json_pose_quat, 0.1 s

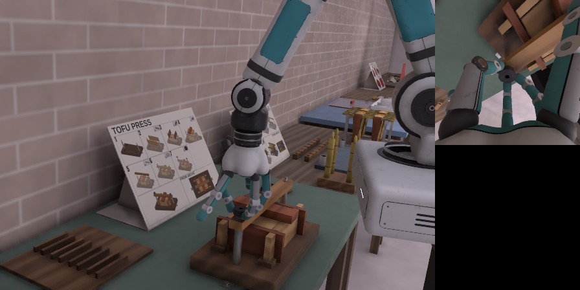R 390 -30 168, 0 0 -100, -95 31 0, 29, tips 0 -24 147, 112 -37 130, 13 18 146, -14 18 146, -111 -36 131. Base. Camera 272 896 563, 19 -95 -26, -98 -21 7
{"arm": {"position": [0.390, -0.030, 0.168], "rotation": [0.002, 0.587, -0.809, 0.000], "gripper": 0.029, "thumb": [0.000, -0.024, 0.147], "index": [0.112, -0.037, 0.130], "middle": [0.013, 0.018, 0.146], "ring": [-0.014, 0.018, 0.146], "little": [-0.111, -0.036, 0.131]}, "base": [0.000, 0.000, 0.000]}

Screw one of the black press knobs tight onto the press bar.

{"arm": {"rotation": [-0.001, 0.587, -0.809, -0.002], "gripper": 0.013, "thumb": [0.000, -0.010, 0.140], "index": [0.106, -0.035, 0.134], "middle": [0.006, 0.008, 0.141], "ring": [-0.006, 0.009, 0.141], "little": [-0.104, -0.034, 0.137]}}
